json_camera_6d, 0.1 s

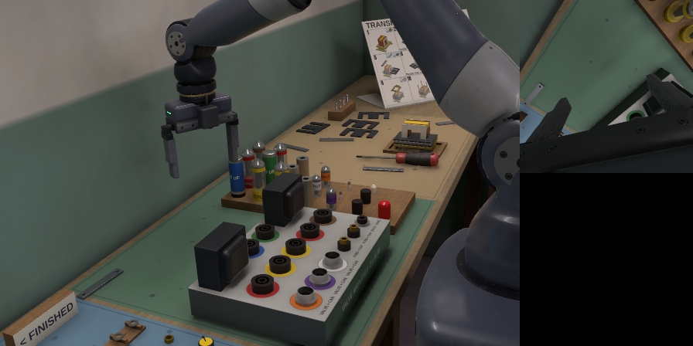R -102 -19 1062, 6 93 37, 85 -24 47, 110. Base. Camera 1329, -7 -93 -37
{"arm": {"position": [-0.102, -0.019, 1.062], "rotation": [-0.529, -0.284, 0.800, 0.847, -0.244, 0.473], "gripper": 0.110}, "base": [0.000, 0.000, 0.000]}

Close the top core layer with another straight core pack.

{"arm": {"position": [-0.151, 0.000, 1.028], "rotation": [-0.641, -0.246, 0.727, 0.765, -0.281, 0.579], "gripper": 0.110}, "base": [0.000, 0.000, 0.000]}
